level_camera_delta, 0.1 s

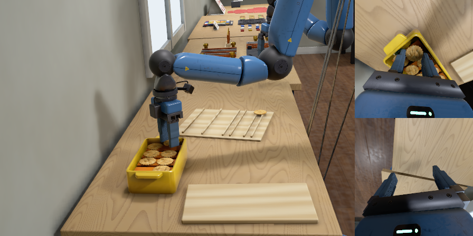R 367 408 1894, -7 99 10, -94 -4 -33, 94. L -60 492 1206, 0 100 0, 52 0 -86, 43. Base. Camera 568, -2 33 94, 100 7 0

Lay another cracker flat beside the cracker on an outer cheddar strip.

R500500500 L500507500500500500499 B500500500
